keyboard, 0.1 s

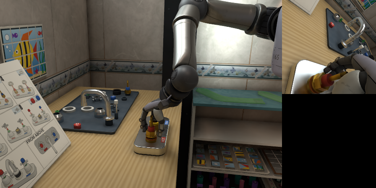R 37 336 726, 0 100 -1, -72 0 70, 42, tips 13 12 105, 20 66 106, 5 66 105, -9 34 55. Base. Camera 396, 0 29 96, 100 -1 0

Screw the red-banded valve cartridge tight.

> w1 q13 x1
